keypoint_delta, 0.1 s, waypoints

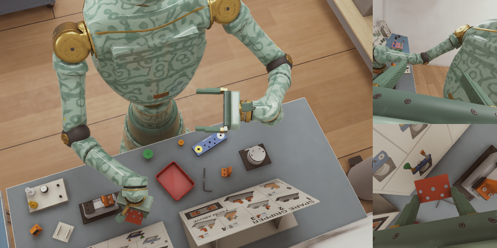R -110 1298 219, -6 98 -20, -96 0 28, 63. L 94 989 473, -100 7 3, 3 -9 100, 110. Base. Camera 2288, 5 92 39, 100 -5 0

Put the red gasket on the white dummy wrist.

R501500500493500500502499500 L500500500 B495515540
